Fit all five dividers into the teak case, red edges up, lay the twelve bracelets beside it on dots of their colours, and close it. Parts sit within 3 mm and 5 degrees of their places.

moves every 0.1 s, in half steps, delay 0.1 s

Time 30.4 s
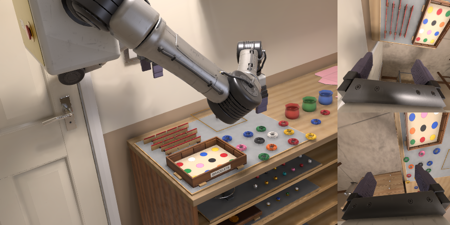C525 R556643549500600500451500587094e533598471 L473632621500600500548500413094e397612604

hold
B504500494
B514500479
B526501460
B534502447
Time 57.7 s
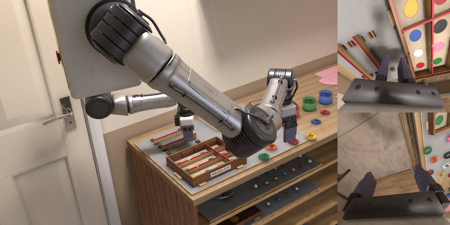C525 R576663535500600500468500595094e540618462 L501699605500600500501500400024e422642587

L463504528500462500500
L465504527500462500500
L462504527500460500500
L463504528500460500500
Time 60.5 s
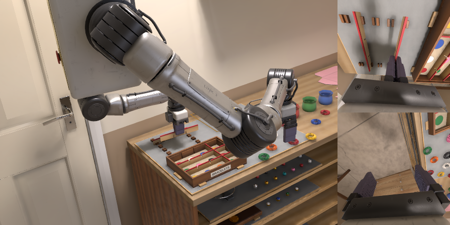C525 R576663535500600500468500595094e540618462 L494697614500600500539500408002e418642584

L523496463499540501500e508500509
L523500463499540501500e511502506
L522502461499540501500
L522502464500540500500
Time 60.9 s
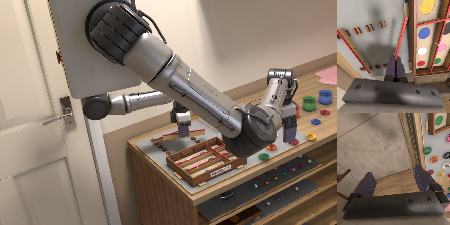C525 R576663535500600500468500595094e540618462 L498696607498600500511500401002e420642586

L522502464501540501500
L523502463501540501500
L523502463499538501500
L522500464499538501500
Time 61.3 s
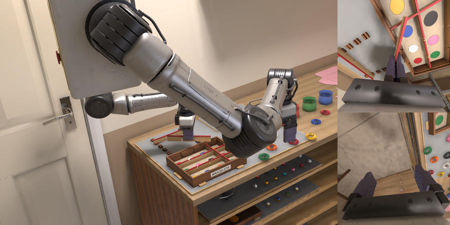C525 R576663535500600500468500595094e540618462 L503697599498600501482500402002e423642589

L522500464500540503500
L523502463501540501500
L523502463500540500500
L522502464500540500500
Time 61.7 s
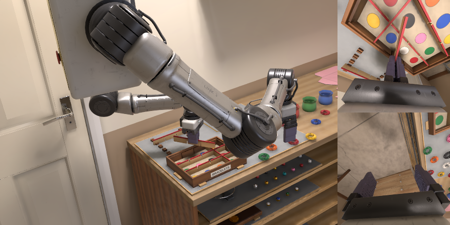C525 R577663535500600500468500595094e540618462 L507697592497600502455500411002e427642591

L522500464500540500500
L523500463501538501500
L523502463501538501500
L523502463501540501500
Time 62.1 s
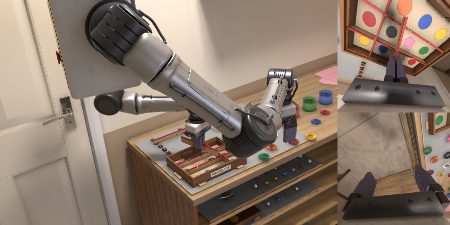C525 R576663535500600500468500595094e540618462 L512697584497600504432500427002e432642593

L522502464499540501500
L521500467499536501500
L514500479500522500500
hold
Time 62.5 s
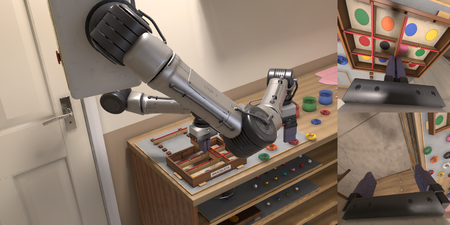C525 R576663535500600500468500595094e540618462 L516698577497600504415500447002e438642594

L499500499500502500500
hold
L500502500
L500510500
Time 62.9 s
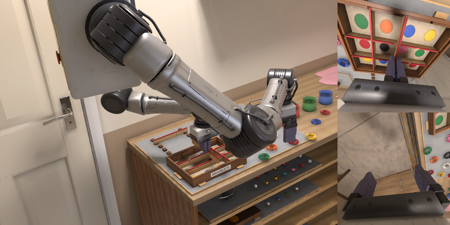C525 R576663535500600500468500595094e540618462 L517698576497600505414500449002e439642594

L500518500
L500516497
L503508494499500499500
L503504497497500497500
